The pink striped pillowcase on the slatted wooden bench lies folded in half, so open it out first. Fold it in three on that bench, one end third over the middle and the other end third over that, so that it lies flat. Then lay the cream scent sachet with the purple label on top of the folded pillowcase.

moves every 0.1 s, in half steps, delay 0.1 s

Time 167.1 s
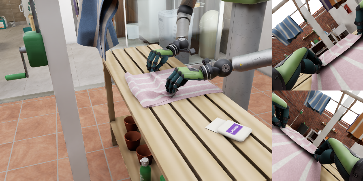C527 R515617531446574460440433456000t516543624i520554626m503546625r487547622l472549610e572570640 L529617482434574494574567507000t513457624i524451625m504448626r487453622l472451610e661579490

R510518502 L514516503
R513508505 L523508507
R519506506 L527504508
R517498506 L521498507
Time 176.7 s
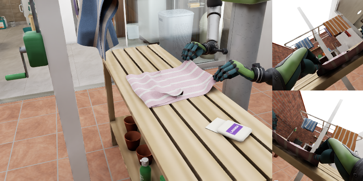C527 R561611550434547441461412473000t514540625i520553626m504550627r488547622l472549609e621560650 L578610492412548507548588501000t513457624i519450625m504452626r488453621l473451609e702566499

Re565490465
Re561490462
R498498500e558490457
Re555490454
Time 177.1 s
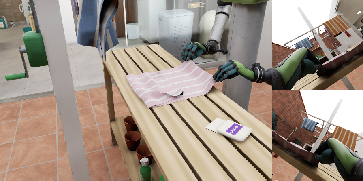C527 R561611550434547441461412473000t514540625i520553626m504550627r488547622l472549609e635558642 L578610492412548507548588501000t513457624i519450625m504452626r488453621l473451609e702566499

R497496497500500498500e548490457 L496498499500500498500
R474472488503500486500 L472472490503498486500
R443440480505500475500 L443440480505496475500
R428424474509500469500 L428422474507496469500
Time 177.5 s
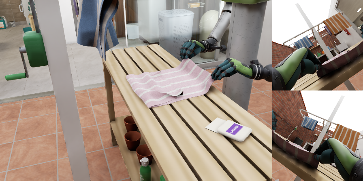C527 R554605548439555442453417471000t514540625i520553626m504550627r488547622l472549609e641555637 L572604489417556507556583503000t513457624i519450626m504452626r488453621l473451609e702566494

R428422472509500467500i500486494 L428422474507494467500
R428430472509500467500t503524490 L428430474510494465500
R424440471510498465500 L424440473510496465500
R425462470510498465500e441558459 L422462471510496465500
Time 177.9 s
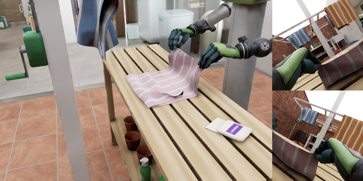C527 R539591543456572447434434465000t515541625i523553626m503550627r488547622l472549609e638560632 L556590484434574509575566510000t513456623i519449626m504452627r488453621l473451609e691564472

R426486472510500465500e416566462 L424486471510496465500
R424510473511500466500e394566469 L426508472510498465500
R424528471511500466500i497487495e374560479 L425526470510500463500
R424538473511500466500e370548476 L423538469510500465500
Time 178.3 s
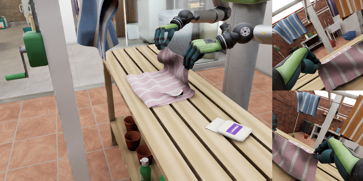C527 R523592537476585452419456461000t514542625i522553626m503551627r488547622l472549609e616574625 L541591478456589513589542515000t513456623i519448626m504452627r488453621l473451609e667560454

R422544473511500466500e374536467 L421542469510500465500
R426546472511500468500e374524475 L424542471509500467500
R430544475509500469500e371508491 L428540472508500471500
R433540479508500473500e384500485 L434538476507500475500
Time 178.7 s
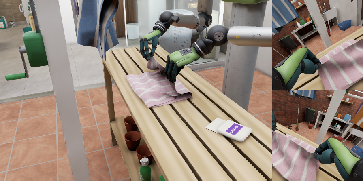C527 R508602531498591459411480459000t514542625i521554626m503551627r488547622l472549609e588579621 L525601472479596519597518516000t513456623i519448626m504452627r488453621l473451609e643556449

R433538479507500477500 L436538476507500477500
R441532477506500481500 L441534479507500479500
R447528480506500483500 L447530480506500483500
R454522484505500485500 L455528482503500486500
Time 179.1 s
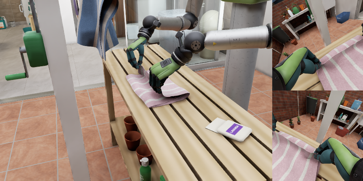C527 R495609527513592463409496459000t514543625i521554626m503551627r488547622l472549609e571579614 L513609467494597524599502516000t513456623i519448626m504452627r488453621l473451609e624552452

R462516486504500489500 L462524486503498488500
R477510491 L477514491
L493506496
L500500500500500500500
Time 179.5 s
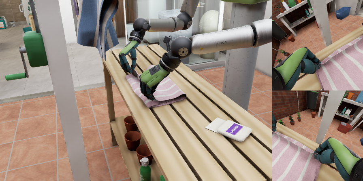C527 R490612525518592465409502459000t514543625i521554626m503551627r488547622l472549609e565577610 L508612465499597525598496517000t513456623i519448626m504452627r488453621l473451609e616551455

hold
hold
R498500500 L498500500
R494500499t502513495i499492497m501497497r499505501l499505501 L497500497t502497499i501504499m499494500r498488504l496490502
R488500497t501496498i500507500m500509498r500510500l498511501 L489500496t501529504i502473503m499466503r498468506l494469502
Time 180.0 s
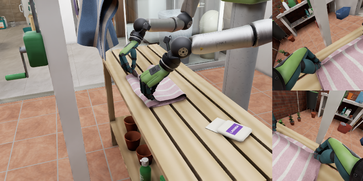C527 R489612525518592465409502459000t514543625i521554626m503551627r488547622l472549609e564577610 L508612465500597525598496517000t513456623i519448626m504451627r487453622l473451609e616550455

R482500496t501483500i500509498m501516499r499521501l499520500 L483500494t500551501i502453500m500449500r499446501l497454497
R479502493t501480500i500515499r500516500l500515500 L478502495t502554498i501455499m501452497r501454497l501460493
R479502493m500512500r501509499l501509499 L478504495t501534496r502472495
R479502493t500493500r501506499l502506499 L478504495i500483496m500488497r502489496l503488494
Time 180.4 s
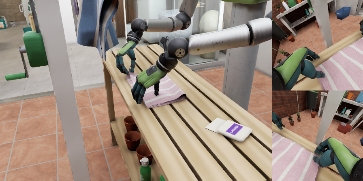C527 R486612524518592464409502459023t515527624i521566625m504566626r487566622l471567610e561577608 L504613464500597525598496517087t514505625i521406628m504400627r486400624l469404607e611549457

R480500496i500502500 L481500494l503493496
R486486497m500501500 L487484495l502496498
R492468498 L494468499
R502454500 L504454501
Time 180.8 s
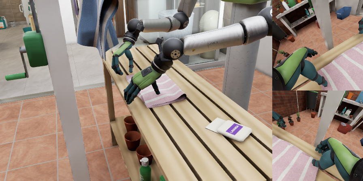C527 R482610523518592464409502459032t515523624i521570625m504570625r488570621l473572609e558576607 L500611463500597525598496517096t515513623i521396625m504394625r488393621l472396602e608547458

R513450505502498500500 L516450499
R527460516507496508500 L543462481496492499500
R533474526513494517500 L568478461494486499500
R536482530516492522500 L582488452492482498500
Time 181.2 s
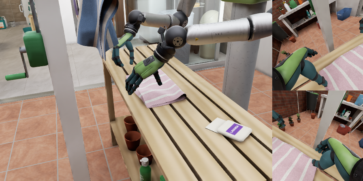C527 R486601525514594468410499457032t515523624i521570625m504570625r488570621l473572609e560576611 L507602460499597523598496521096t515513623i521396625m504394625r488393621l472396602e619547450

R535482530516492522500 L582490452492482498500
R534482532516492522500 L579488454493482496500
R536482534514492521500 L580488450493482496500e577490467
R537484539512494521500 L580494450492482498500e576488471
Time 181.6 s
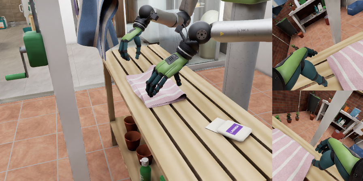C527 R493597532500598480413490452032t515523624i521570625m504570625r488570621l473572609e566576620 L524599450497599517594497535096t515513623i521396625m504394625r488393621l472396602e636547442

R538482541510494519500 L580500450492482498500e574490477
R538480543506494518500 L574502450493482496500
R539480547505496515500 L570506452493482496500
R540482552501498513500 L567512453492484498500
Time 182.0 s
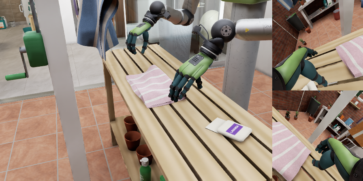C527 R501593542486598486417481447032t515523624i521570625m504570625r488570621l473572609e574575631 L541599438496599511588498548096t515513623i521396625m504394625r488393621l472396602e652545439

R538482553499498512500 L565516453492484498500
R539480555496498511500 L563518452492484498500
R541480558494498509500 L563520454492484498500
R542480560494498509500 L563522452492482498500
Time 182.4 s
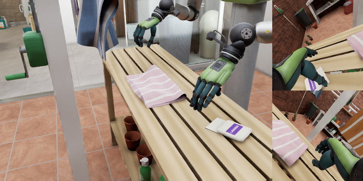C527 R509588554477596484420472446032t515523624i521570625m504570625r488570621l473572609e586569646 L555603428496600505581501558096t515513623i521396625m504394625r488393621l472396602e664543438

R540480560494498509500 L561524452494484499500
R540480562494498509500 L561524452492484498500e539484498
R539482557494498509500 L557522455492484498500
R523488534 L535514473496490499500
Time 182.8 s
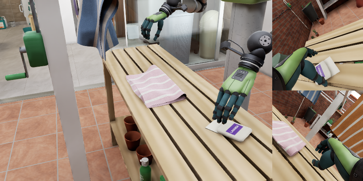C527 R518583566471593479424464446032t515523624i521570625m504570625r488570621l473572609e601558660 L568608417497600499573503568096t515513623i521396625m504394625r488393621l472396602e673541438

R508496512
hold
hold
L498524502
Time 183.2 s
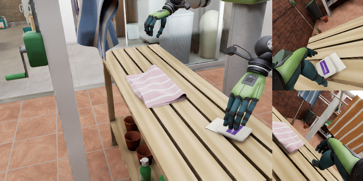C527 R520582569470593478424463446032t515523624i521570625m504570625r488570621l473572609e602556662 L571609414497600498571504570096t515513623i521396625m504394625r488393621l472396602e674540438

L495548503
L497548503
L500534502
L500528500
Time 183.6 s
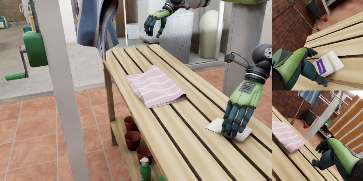C527 R520582569470593479424463446032t515523624i521570625m504570625r488570621l473572609e602556662 L571617415497600498571504570096t515513623i521396625m504394625r488393621l472396602e672545440

L500526502
L500516500
hold
hold
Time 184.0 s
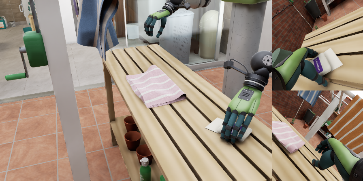C527 R520582569470593479424463446032t515523624i521570625m504570625r488570621l473572609e602556662 L571621415497600498571503570096t515513623i521396625m504394625r488393621l472396602e671546441

Lt500497501i500503501m500503500r500503500l500502501
Lt500495502i500505501m500505500r500506500l500503502
Lm500505500
Li500502500m500505500r500505500
Lt500494501i500498499m500505500r500506500l500503501
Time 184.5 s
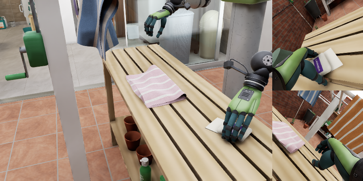C527 R520582569470593479424463446032t515523624i521570625m504570625r488570621l473572609e602556662 L571621415497600498572503570093t515510624i521404627m504399625r488399621l472399604e671546441

Lt500493501m500505500l500503502
Lt500493501i500491498m500505500r500505500
Lt500493501m500505500r500506500l500499500
Lm500505500l500501500
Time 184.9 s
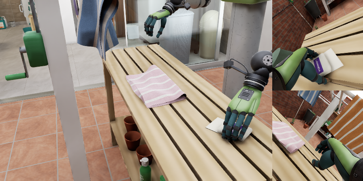C527 R520582569470593479424463446032t515523624i521570625m504570625r488570621l473572609e602556662 L571621415497600498572503570089t515506624i521400626m504405625r488406621l472401605e671546441

Lt500494500m500505500r500506500l500502501
Lt500494500m500505500r500506500l501504502
Lt500494500m500505500r500505500l500505502
Lt500497501m500505500r500501500
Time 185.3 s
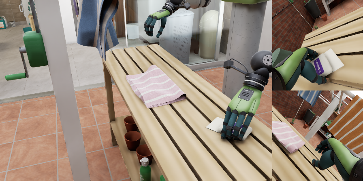C527 R520582569470593479424463446032t515523624i521570625m504570625r488570621l473572609e602556662 L571621415497600498572503570084t515504624i521398625m504411625r488413621l472405607e671546441

Lm500505500
Lt500492501i501500500m500501500r500496500l500499500
L500504500t500488501i500502501l500499500
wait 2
Lm500503500r500501500
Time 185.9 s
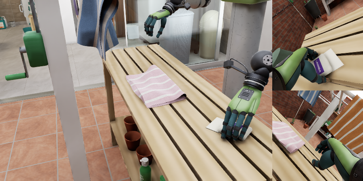C527 R520582569470593479424463446032t515523624i521570625m504570625r488570621l473572609e602556662 L571621415498600498572503570081t515502624i521400626m504411625r488409621l472408608e671546441

Li500501500m500504500
Ll500501500
Lr500501500
Lr500501500
Lm500504500
Lr500501500
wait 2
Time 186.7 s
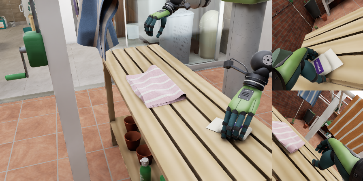C527 R520582569470593479424463446032t515523624i521570625m504570625r488570621l473572609e602556662 L571621415498600498572503570078t515501624i521401626m504413626r488411621l472409608e671546441

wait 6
Lt500491500
hold
Li500501500r500501500l500501501
Lt500491501m501504499
Li500502500m501505499l500502501
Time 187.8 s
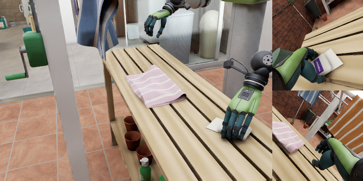C527 R520582569470593479424463446032t515523624i521570625m504570625r488570621l473572609e602556662 L571621415498600498572503570077t515499624i521402626m504413626r488411621l472409608e671546441

L500502500r500501500
hold
L500500500r500501500
L500498500
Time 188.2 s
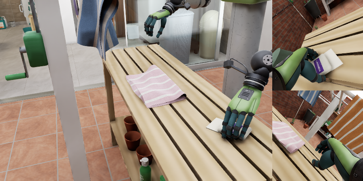C527 R520582569470593479424463446032t515523624i521570625m504570625r488570621l473572609e602556662 L571621415497600498572503570075t515498624i521403626m504413625r488412621l472410609e671546441

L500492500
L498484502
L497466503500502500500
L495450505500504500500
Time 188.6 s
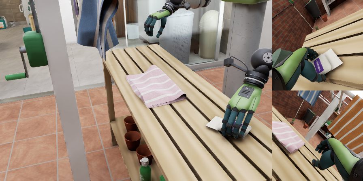C527 R520582569470593479424463446032t515523624i521570625m504570625r488570621l473572609e602556662 L570617415497600498572504569073t515497625i521403626m504413625r488413621l472410609e672545440

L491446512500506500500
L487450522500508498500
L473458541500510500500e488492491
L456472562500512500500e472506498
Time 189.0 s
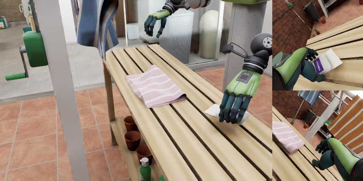C527 R520582569470593479424463446032t515523624i521570625m504570625r488570621l473572609e602556662 L567606420497600498576504565069t515494625i521403626m504415625r488413621l472410609e672541438

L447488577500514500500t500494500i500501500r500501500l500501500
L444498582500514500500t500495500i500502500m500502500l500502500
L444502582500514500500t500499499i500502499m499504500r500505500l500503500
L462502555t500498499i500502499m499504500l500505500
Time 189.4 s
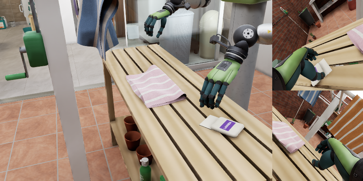C527 R520582569470593479424463446032t515523624i521570625m504570625r488570621l473572609e602556662 L555604438497600498582504557061t515488625i521406626m504419625r488414621l472413609e662548441

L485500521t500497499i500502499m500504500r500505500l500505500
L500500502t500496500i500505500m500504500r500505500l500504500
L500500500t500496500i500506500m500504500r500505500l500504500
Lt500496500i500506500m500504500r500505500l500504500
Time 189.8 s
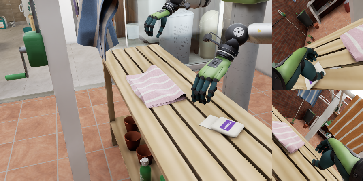C527 R520582569470593479424463446032t515523624i521570625m504570625r488570621l473572609e602556662 L553604441497600498583504556052t515485624i521411625m504424625r488421621l472419609e660549442

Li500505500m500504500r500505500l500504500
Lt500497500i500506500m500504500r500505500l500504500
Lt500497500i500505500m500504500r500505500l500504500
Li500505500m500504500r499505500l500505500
